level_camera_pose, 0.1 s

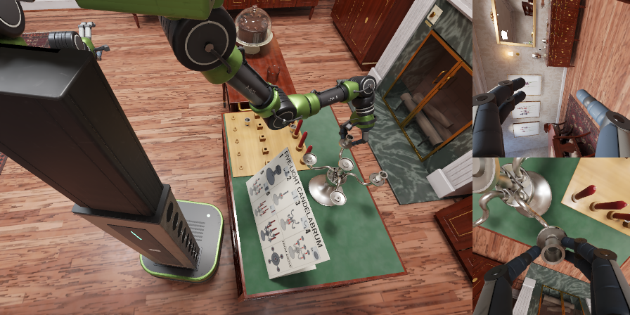R 493 799 600, -1 100 -3, -59 2 80, 32, tips 0 -25 145, 12 24 147, -12 24 146. L -558 585 926, -12 18 98, 2 98 -18, 80, tips 0 49 146, 12 -48 147, -12 -48 147. Base. Camera 1817, 2 85 53, 100 -2 0
R623700400499600497441502580032t500500500i500500500m500500500 L360646482488518598502598482080t500500500i500500500m500500500 B500500500

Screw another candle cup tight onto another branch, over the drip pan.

R623700400499600497441502581024t500506499i500494499m500495499 L360646481488518598502598482080
